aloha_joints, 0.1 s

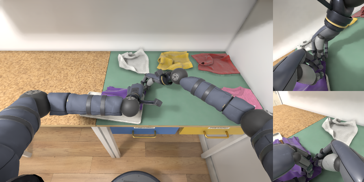R joints 54 26 -70 75 -96 39 -162, 583 17 835, -28 53 -80, 89 46 0, 0, tips 14 44 125, 22 54 127, 4 53 127, -13 47 122, -27 49 109. L joints 58 27 -93 109 1 -77 101, 532 14 839, 31 -16 -94, -95 -7 -30, 5, tips 15 -38 124, 22 -58 125, 4 -58 125, -13 -60 122, -28 -60 110. Torso joints 696. Base. Head 5 52. Camera 125 6 1401, 61 5 -79, 9 -100 0
[1.010, 0.467, -1.618, 1.897, 0.024, -1.346, 1.761, 0.05, 0.015, -0.038, 0.124, 0.022, -0.058, 0.125, 0.004, -0.058, 0.125, -0.013, -0.060, 0.122, -0.028, -0.060, 0.110, 0.948, 0.452, -1.225, 1.316, -1.675, 0.681, -2.834, 0.00, 0.014, 0.044, 0.125, 0.022, 0.054, 0.127, 0.004, 0.053, 0.127, -0.013, 0.047, 0.122, -0.027, 0.049, 0.109, 0.696, 0.000, 0.000, 0.000, 0.086, 0.906]

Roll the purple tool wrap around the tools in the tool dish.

[1.010, 0.467, -1.618, 1.897, 0.023, -1.346, 1.761, 0.22, 0.015, -0.028, 0.124, 0.021, -0.064, 0.125, 0.004, -0.064, 0.125, -0.013, -0.063, 0.122, -0.028, -0.064, 0.109, 0.948, 0.452, -1.225, 1.316, -1.675, 0.681, -2.834, 0.00, 0.017, 0.069, 0.115, 0.020, 0.037, 0.120, 0.005, 0.045, 0.123, -0.013, 0.047, 0.122, -0.027, 0.049, 0.109, 0.696, 0.000, 0.000, 0.000, 0.085, 0.906]
